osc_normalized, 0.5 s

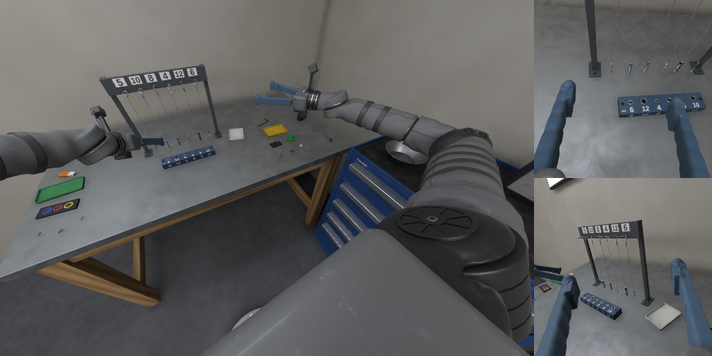R 663 -398 303, 82 57 0, 57 -82 0, 124. L 796 65 170, 78 -25 -57, -31 -95 0, 124. Camera 87 -42 566, 58 -36 -73, -53 -85 0

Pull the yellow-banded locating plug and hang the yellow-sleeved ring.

done
